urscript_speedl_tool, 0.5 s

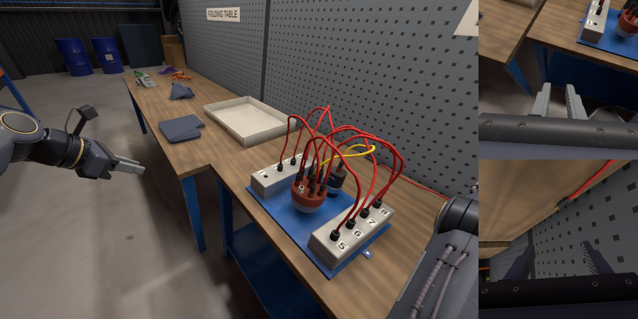R 854 461 306, 82 53 -24, 30 -4 95, 71. L -267 320 394, 49 70 51, 72 -1 -69, 23. Base. Camera 1433, 0 60 80, 100 0 0

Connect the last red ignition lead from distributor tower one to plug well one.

speedl(in_tool([0.018, 0.025, 0.159, -0.11, 0.04, -0.16]), a=5) # right
rq_move(89) # right
speedl(in_tool([0.001, 0.001, 0.000, 0.00, 0.00, 0.00]), a=5) # left
rq_move(202) # left
set_base([0.000, 0.000, 0.000])
